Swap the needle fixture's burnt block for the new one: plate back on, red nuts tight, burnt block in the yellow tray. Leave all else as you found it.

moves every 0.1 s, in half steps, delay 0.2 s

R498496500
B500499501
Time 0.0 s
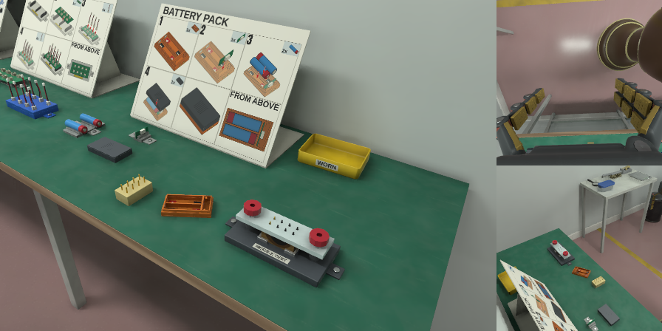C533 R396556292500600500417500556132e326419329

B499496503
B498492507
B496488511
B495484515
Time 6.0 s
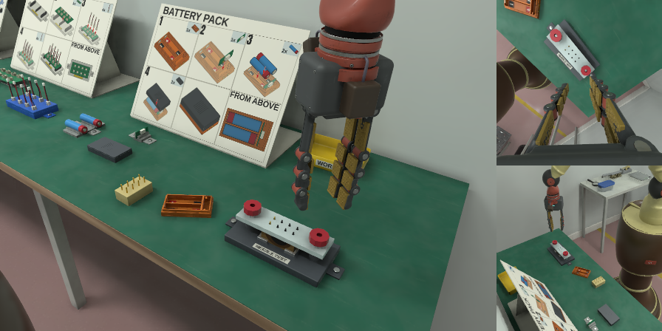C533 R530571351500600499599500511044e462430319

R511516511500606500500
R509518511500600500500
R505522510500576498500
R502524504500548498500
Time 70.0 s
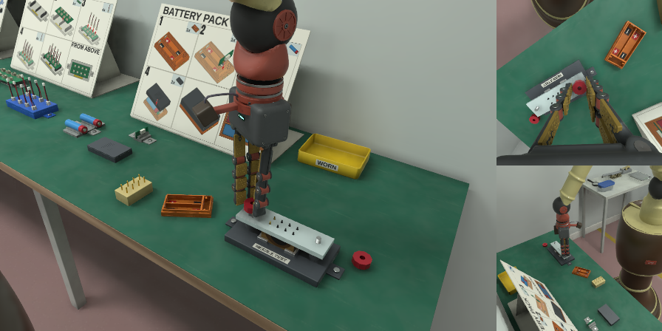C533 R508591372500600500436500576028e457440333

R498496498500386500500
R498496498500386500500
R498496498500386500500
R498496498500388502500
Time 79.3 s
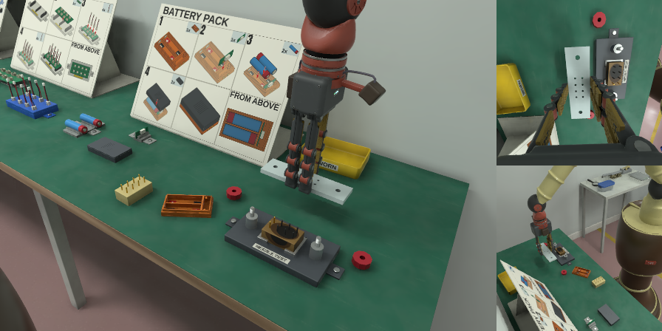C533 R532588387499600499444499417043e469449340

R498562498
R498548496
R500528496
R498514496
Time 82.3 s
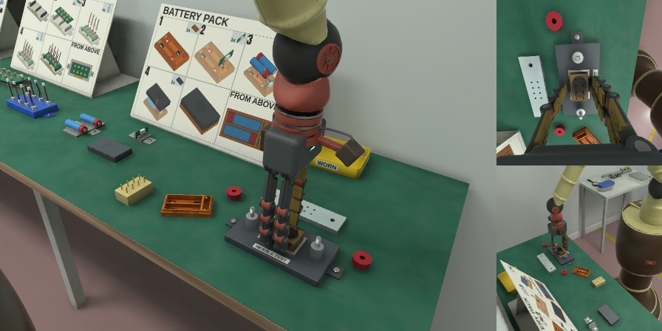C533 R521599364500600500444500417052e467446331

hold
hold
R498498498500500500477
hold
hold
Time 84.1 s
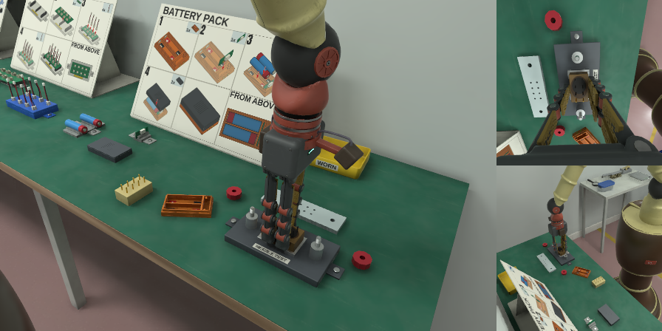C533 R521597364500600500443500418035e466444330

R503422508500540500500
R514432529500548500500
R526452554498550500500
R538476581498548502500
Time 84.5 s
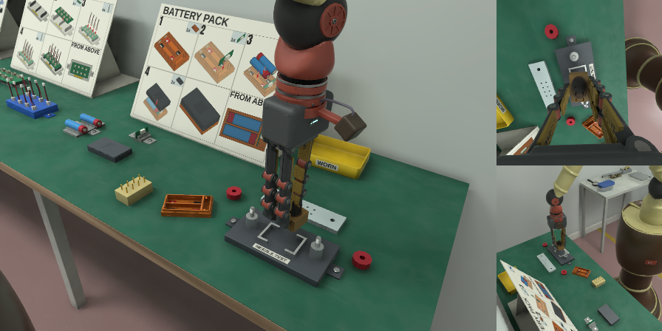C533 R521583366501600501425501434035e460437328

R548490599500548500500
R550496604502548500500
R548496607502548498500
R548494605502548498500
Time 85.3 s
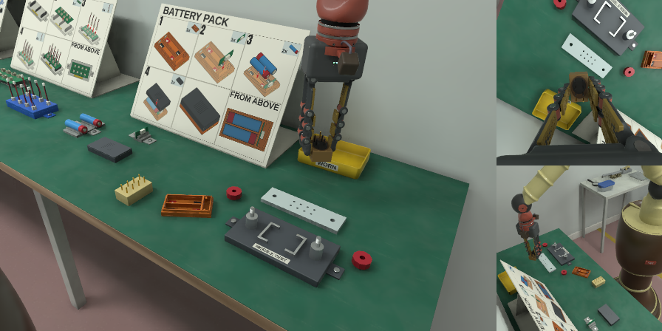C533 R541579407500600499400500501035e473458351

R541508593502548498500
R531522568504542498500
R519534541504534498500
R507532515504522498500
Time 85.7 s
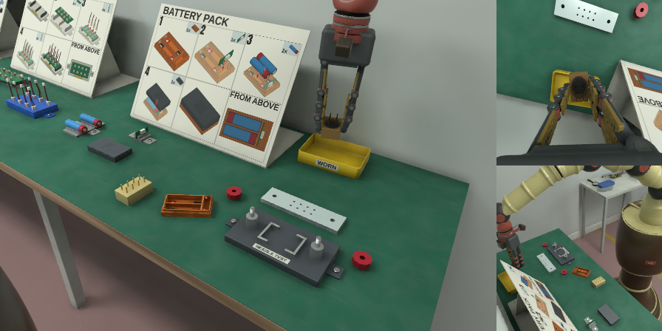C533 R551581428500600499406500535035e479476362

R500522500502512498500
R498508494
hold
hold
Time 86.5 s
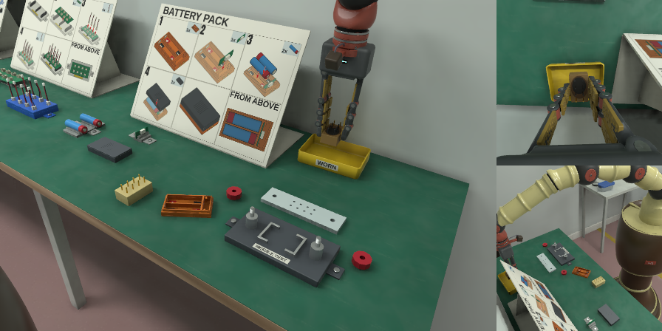C533 R553589432500600500412501548035e481484364

R506546494
R504532496
R500518498
R498510496500500500513
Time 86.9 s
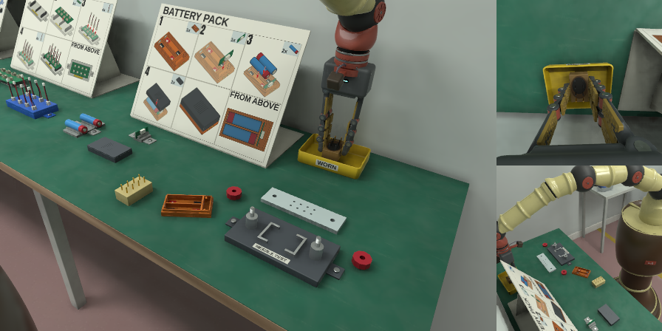C533 R555599432500600500412500548035e483491365

hold
hold
hold
hold
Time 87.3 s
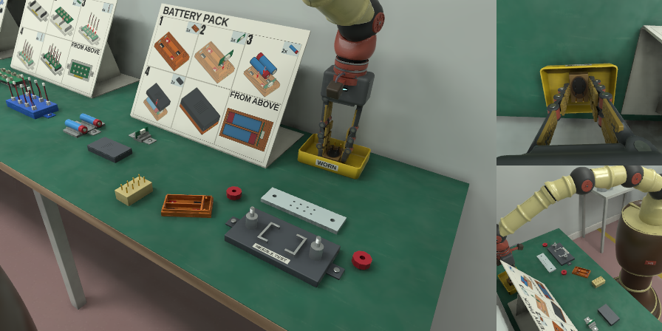C533 R555601431500600500412500548039e483492365

hold
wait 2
R498496498
R498494498
R498486498
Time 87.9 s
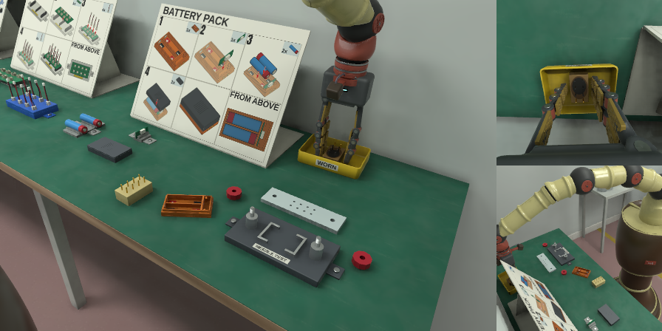C533 R555601431500600500412500548048e483492365

R498474496
R498454496
R498438496
R498422496500502500500
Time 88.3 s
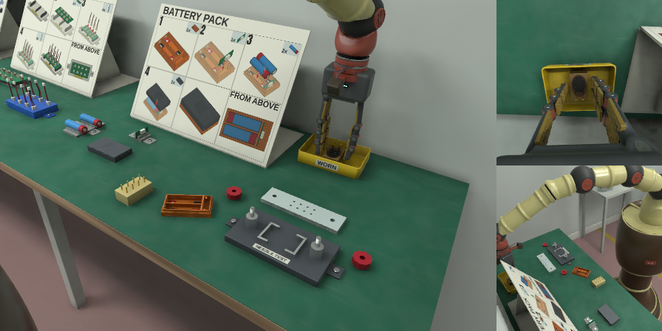C533 R555597432500600500412500548048e482489365

R493418492500502500504
R482426479500502500500
R467444460500504502500
R447466438
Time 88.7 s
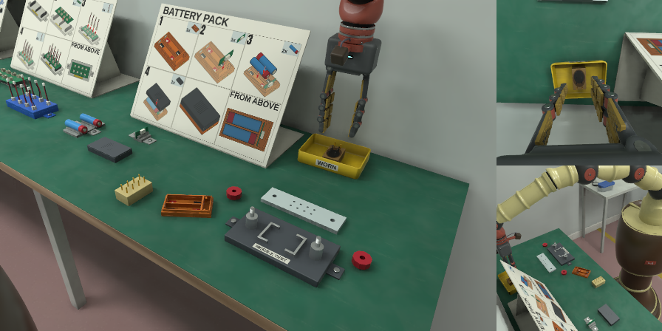C533 R554582430501600500413501549048e480477362

R432482423500502500500
R416492424498502500500
R407494439
R396498456498502502500
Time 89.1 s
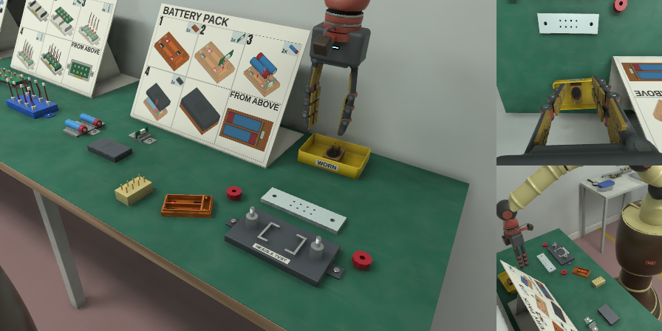C533 R540577416501600501414501551052e471458353

R389498469498504502500
R386496473
R384496475500502502500
R384496473500502502500
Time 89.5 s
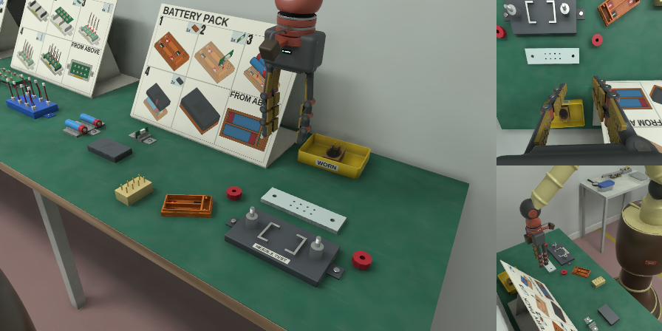C533 R517578409501600500415501553052e458445348

R386496473
R386496475498504502500
R386496475
R386496475500502502500
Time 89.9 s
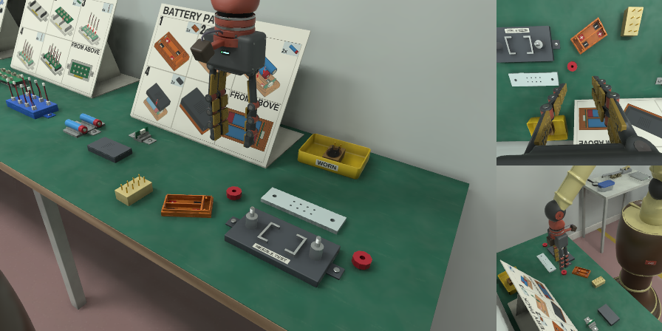C533 R493578404501600500416501555052e445436344

R386496475500502502500
R386496475
R390500477500502502500
R406512479500504502500
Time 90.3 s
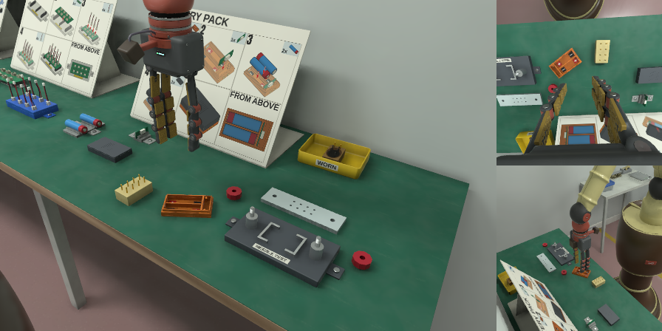C533 R469578399501600500417501556052e433430339

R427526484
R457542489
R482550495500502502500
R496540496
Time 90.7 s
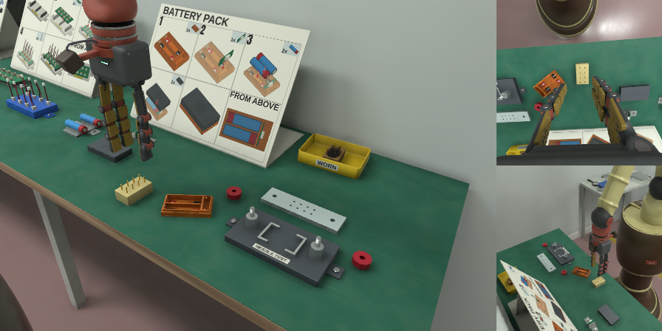C533 R453583396501600500418501557052e427430340

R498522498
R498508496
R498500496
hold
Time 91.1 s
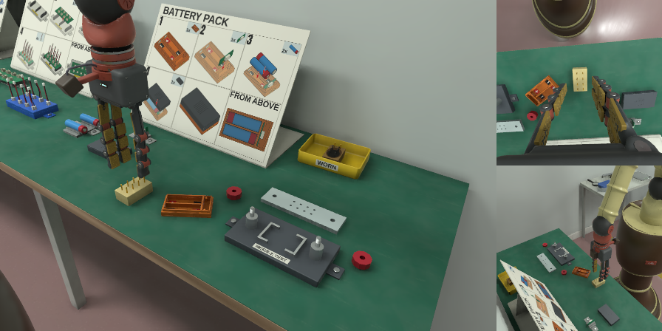C533 R452590396500600500419500558052e428433344

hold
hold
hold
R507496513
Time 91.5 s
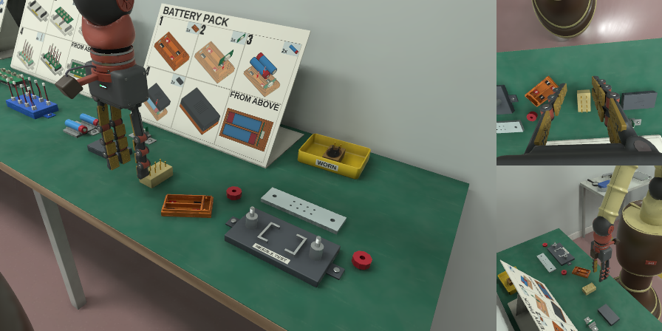C533 R452590396500600500419500558052e428434344

R514496531
R524500550
R529502560
R524502546
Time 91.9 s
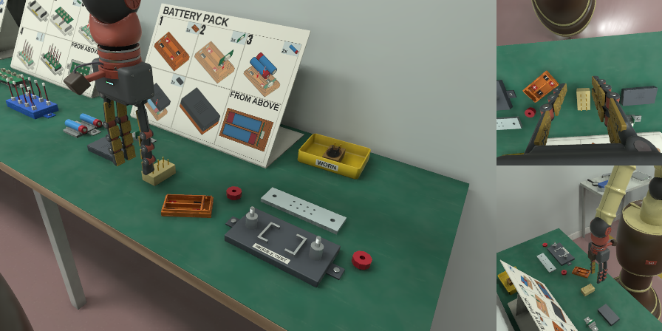C533 R455590402500600500419500558052e430436347

R514500525
Re509504517
R500496498
hold
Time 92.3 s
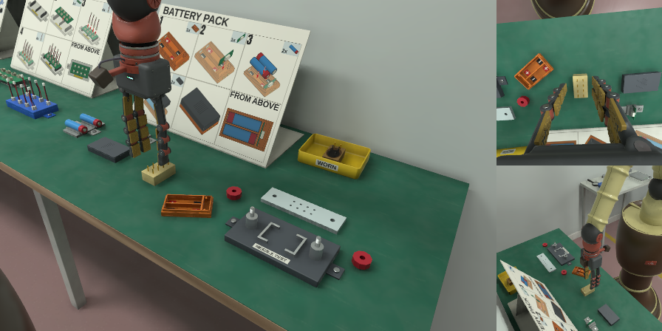C533 R459591409500600500419500558052e432438352

R498498498500500500500
R500498500
R502502504
R505508510
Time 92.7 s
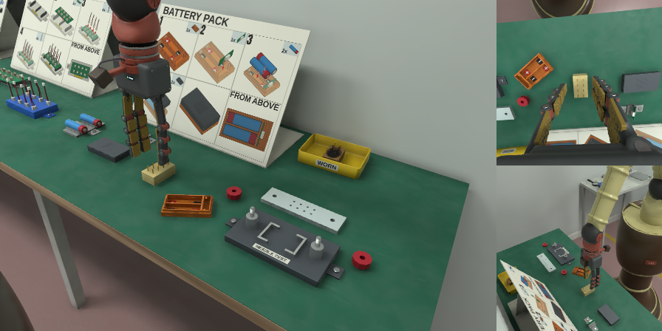C533 R459591409500600500419500558052e432439352

R507522511
R507534511
R502538506
R500534502
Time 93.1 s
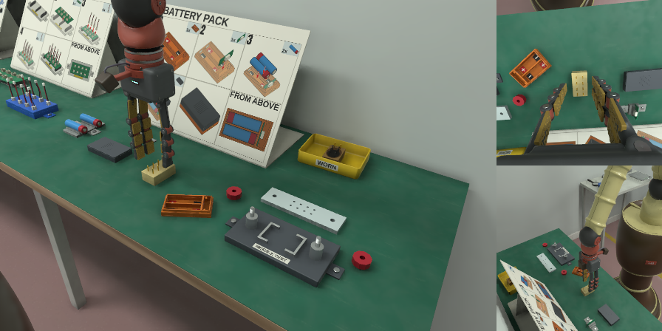C533 R461596412500600500419500558052e435443356

R498522498
R498510496
R500500498
hold
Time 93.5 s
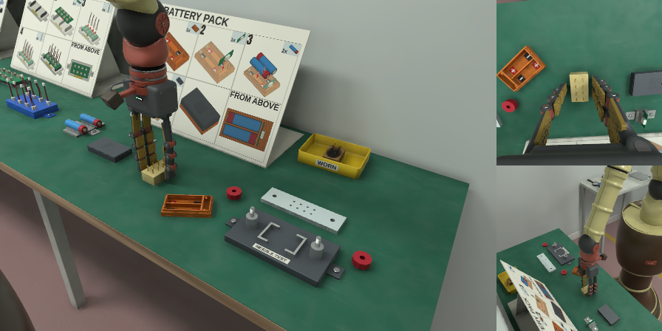C533 R461602412500600500419500558052e436446359

hold
R500496498500502500477
hold
R498496498
hold
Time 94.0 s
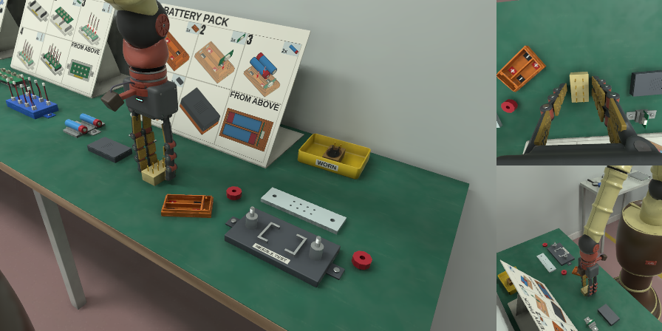C533 R461602412500600500419500559052e436447359

hold
hold
hold
hold
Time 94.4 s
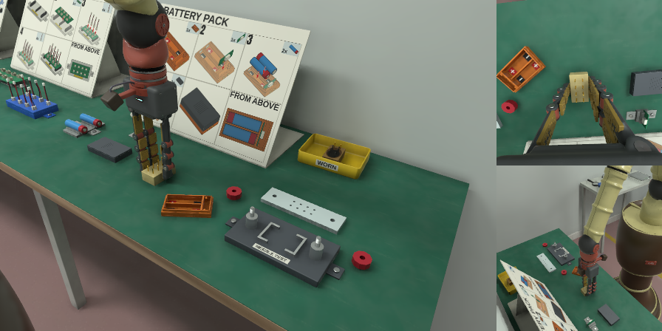C533 R461602412500600500419500559035e436446359

R500498498500500500493
hold
hold
R500498498500500500504
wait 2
R500486498502498500500
R500472498500496500500
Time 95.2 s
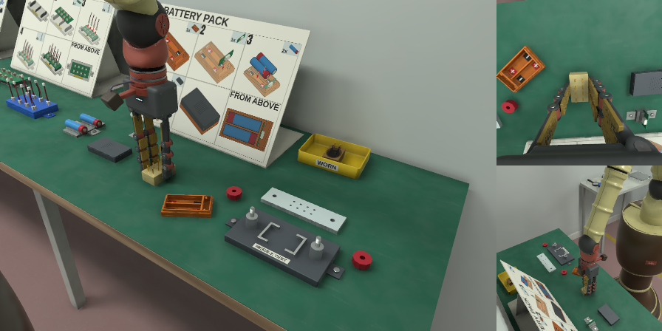C533 R461602412500600500419500559035e436447359

R498448498500488500500
R498428498500478500500
R500414496500468500500
R505414492500460500500
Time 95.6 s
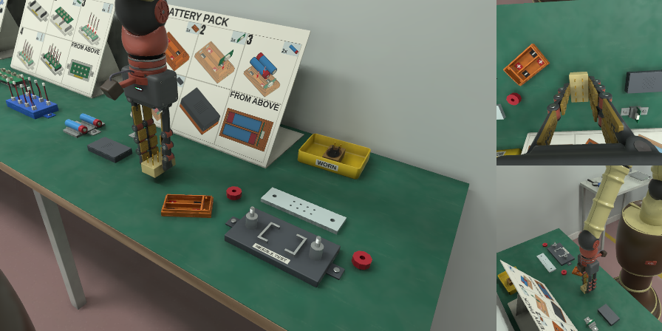C533 R461593413500600500414500551035e434441354

R524430478498454500500
R547450460498454500500
R572472442500454500500
R587488429500454500500
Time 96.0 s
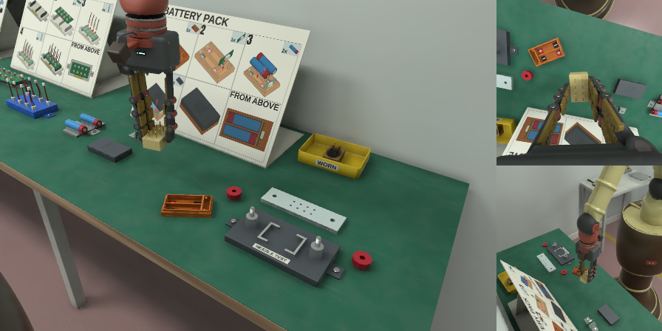C533 R466579408500600500402500522035e433433345

R592496423498454500500
R594498422498454498500
R594498422500454498500
R592496421500454498500
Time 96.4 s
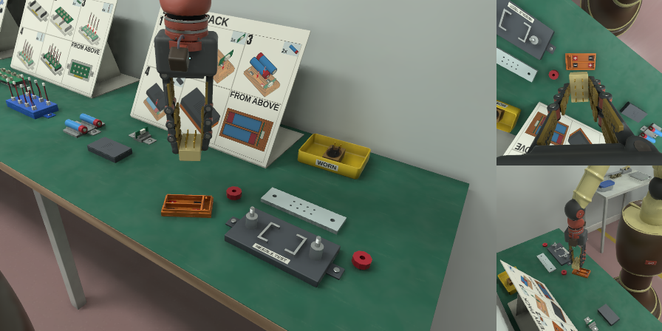C533 R485578393499600500401499488035e441431338

R594496420500454498500
R594498422498454496500
R590502425498454496500
R585506431500454498500
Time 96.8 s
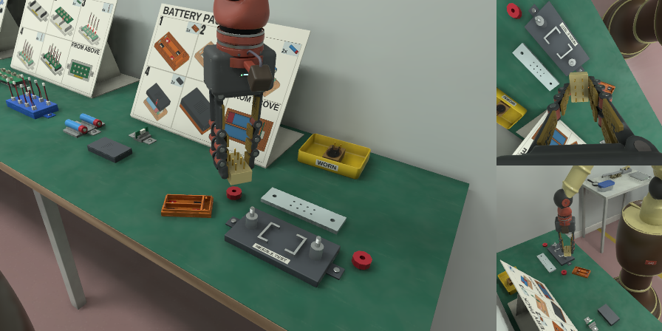C533 R505578376499600501411500455035e451432330

R564526445500454498500
R541548463498454498500
R519562480498460498500
R506562494500466498500
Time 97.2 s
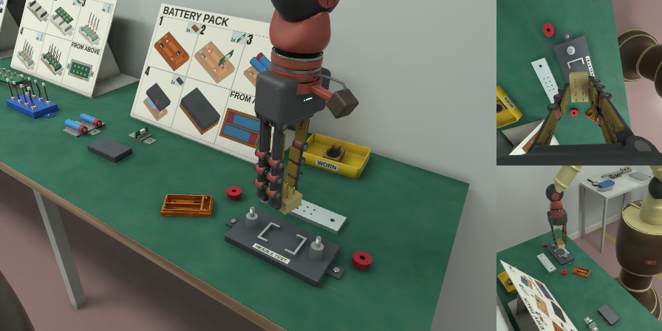C533 R520583365499600500431500428035e460437327

R498548498500478498500
R496530498500488498500
R498512498
R498506496
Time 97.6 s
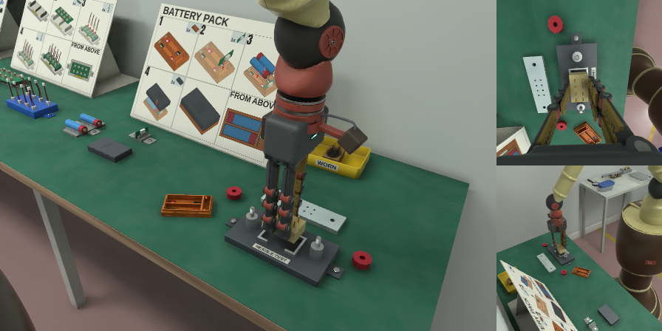C533 R521594364500600499444500417035e465443330

hold
hold
hold
hold
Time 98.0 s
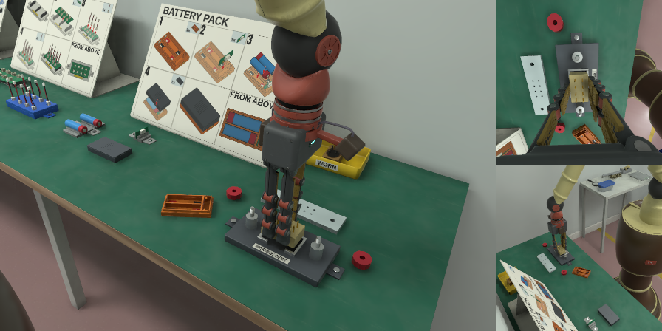C533 R521595364500600500445500417035e466444330

R500498498504500496500
R500500498507500487500
R498502496507500485500
R498504496
R498504498
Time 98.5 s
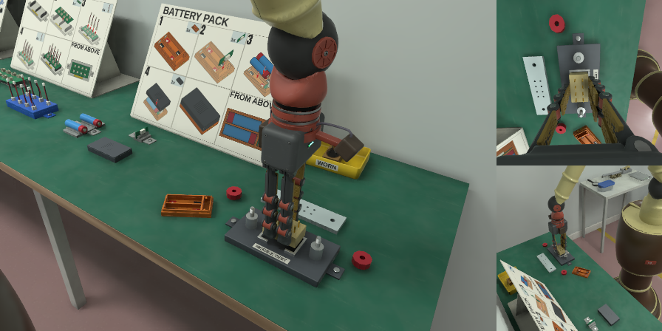C533 R521596364506600503445505417035e464443329

hold
R496498500
hold
R496498496502500504500
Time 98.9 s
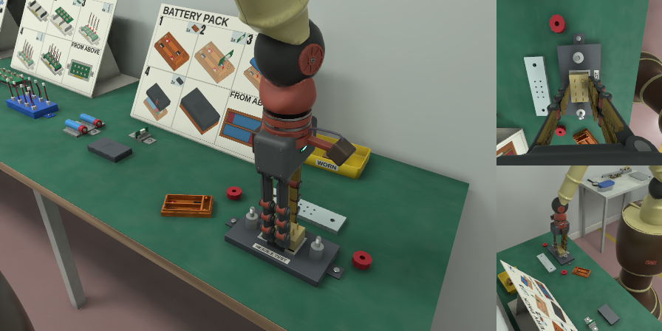C533 R521597364508600503445507417035e464443330

R498498496504500506500
R498500494504500506500
R498498494502500504500
R498498494498500504500
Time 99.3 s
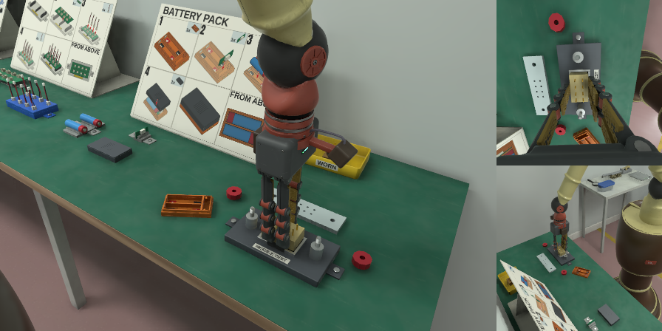C533 R521598364505600505445507417035e465444329

R498498496494500504500
R500498498492500505500
R500500498492500505500
R500500498
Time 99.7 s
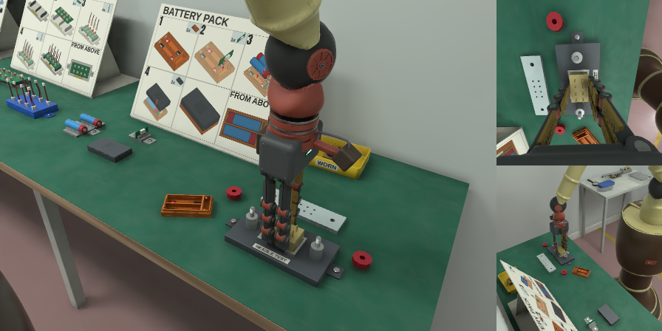C533 R521598364502600503445504417035e466444330

R498502498
R498500498500500500500
R498500500
R500500498
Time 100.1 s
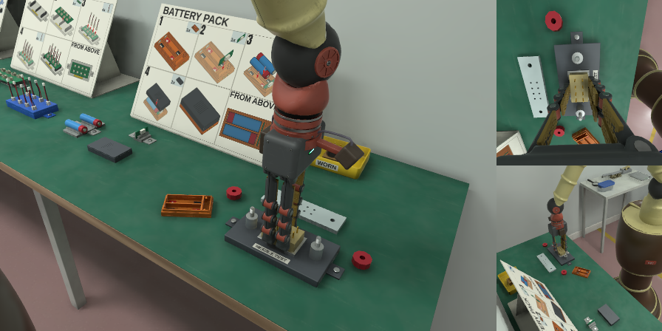C533 R521599364500600501445501417035e467446331

hold
R500500498
hold
hold
R500496498
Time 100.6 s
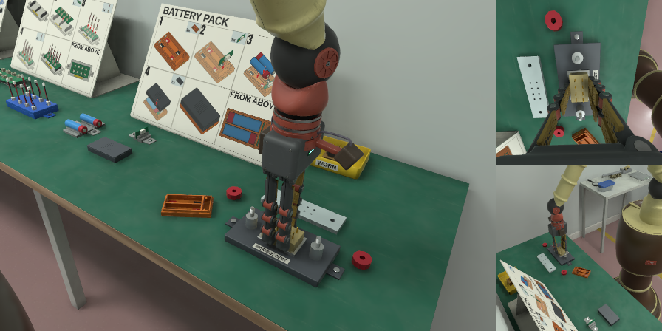C533 R521599364500600500445500417035e467446331

hold
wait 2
R498498498500500500517
hold
hold
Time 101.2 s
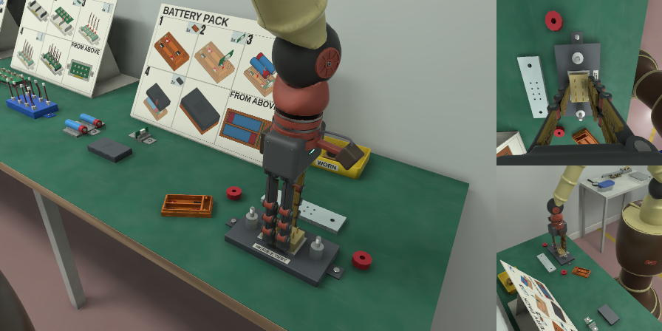C533 R521599364500600500445500417035e468446331

hold
hold
hold
hold
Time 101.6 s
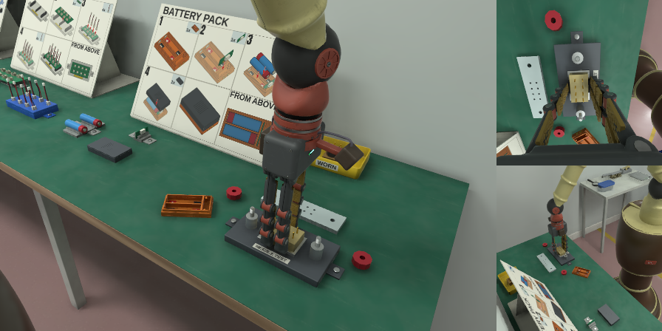C533 R521599364500600500445500417052e468446331

R500490498
R500482498
R500466498
R498448498500500500506
